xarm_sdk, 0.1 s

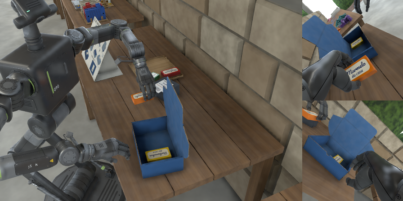R 419 -199 151, 30 29 -91, 64 64 42, 31, tips 15 24 124, 21 70 125, 4 69 126, -12 70 121, -27 72 110. L 381 198 155, 6 -4 -100, -60 80 -7, 50, tips 15 -14 124, 21 -78 126, 3 -78 125, -13 -78 122, -28 -90 109. Base. Camera 810 -832 973, -28 74 -61, 95 31 -6
right.set_servo_cartesian([419.1, -198.7, 151.4, 155.1, 0.1, 134.8])
right.set_gripper_position(272)
right.move_thumb(14.8, 23.8, 124.3)
right.move_index(20.6, 69.9, 125.1)
right.move_middle(3.8, 69.2, 125.6)
right.move_ring(-12.3, 70.2, 121.4)
right.move_little(-27.4, 72.2, 109.6)
left.set_servo_cartesian([381.2, 197.8, 154.5, -176.1, 1.1, -143.3])
left.set_gripper_position(440)
left.move_thumb(15.3, -13.7, 124.4)
left.move_index(20.6, -78.2, 125.7)
left.move_middle(3.4, -78.5, 125.3)
left.move_ring(-12.9, -78.3, 121.8)
left.move_little(-27.6, -90.2, 108.9)
base.move(0.0, 0.0, 0.0)

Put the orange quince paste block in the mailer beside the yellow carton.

right.set_servo_cartesian([419.3, -199.0, 151.2, 155.1, 0.0, 134.8])
right.set_gripper_position(273)
right.move_thumb(14.8, 23.9, 124.3)
right.move_middle(3.8, 69.1, 125.6)
right.move_ring(-12.3, 70.3, 121.5)
right.move_little(-27.4, 72.4, 109.6)
left.set_servo_cartesian([404.4, 133.0, 153.3, -177.2, 0.3, -152.8])
left.set_gripper_position(309)
left.move_thumb(15.0, -31.7, 121.4)
left.move_index(20.3, -68.4, 124.4)
left.move_middle(3.7, -73.5, 124.4)
left.move_ring(-12.7, -75.8, 121.6)
left.move_little(-27.5, -90.4, 109.0)
base.move(0.1, -0.1, 0.0)
